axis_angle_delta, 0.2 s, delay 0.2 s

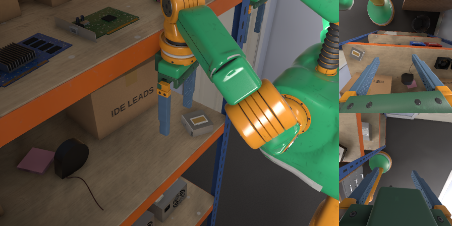R 346 -253 1149, 0 0 -100, 0 -100 0, 80. L 236 273 1214, 5 -2 -100, -15 99 -3, 80. Camera -67 674 1637, 48 -60 -64, -78 -63 0

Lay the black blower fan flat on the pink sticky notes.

right position: 0.0 0.2 0.0; rotation: -0.76 -0.64 -0.06 0.2
left position: 2.6 5.9 -8.8; rotation: -0.23 -0.31 0.92 27.7; gripper: 7.7
